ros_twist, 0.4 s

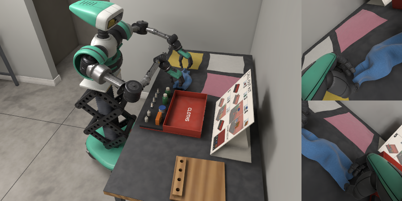R 496 68 39, 0 8 -100, 100 7 1, 26, tips 15 26 124, 21 67 125, 4 68 125, -12 68 121, -27 70 109. L 520 275 44, 0 -9 -100, -99 11 -1, 26, tips 15 -26 125, 21 -67 125, 4 -67 125, -13 -68 122, -28 -70 109. Base. Camera 722 -1254 975, -23 74 -63, 96 26 -5

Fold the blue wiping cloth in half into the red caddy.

right_twist: {linear: {x: 0.004, y: 0.000, z: -0.038}, angular: {x: 0.00, y: 0.00, z: 0.00}}
right_gripper: {position: 0.026}
right_thumb: {thumb_x: 0.000, thumb_y: 0.000, thumb_z: 0.000}
right_index: {index_x: 0.000, index_y: 0.000, index_z: 0.000}
right_middle: {middle_x: 0.000, middle_y: 0.000, middle_z: 0.000}
right_ring: {ring_x: 0.000, ring_y: 0.000, ring_z: 0.000}
right_little: {little_x: 0.000, little_y: 0.000, little_z: 0.000}
left_twist: {linear: {x: -0.001, y: -0.001, z: -0.023}, angular: {x: 0.00, y: 0.00, z: 0.02}}
left_gripper: {position: 0.026}
left_thumb: {thumb_x: 0.000, thumb_y: 0.000, thumb_z: 0.000}
left_index: {index_x: 0.000, index_y: 0.000, index_z: 0.000}
left_middle: {middle_x: 0.000, middle_y: 0.000, middle_z: 0.000}
left_ring: {ring_x: 0.000, ring_y: 0.000, ring_z: 0.000}
left_little: {little_x: 0.000, little_y: 0.000, little_z: 0.000}
cmd_vel: {linear: {x: 0.000, y: 0.000}, angular: {z: 0.000}}
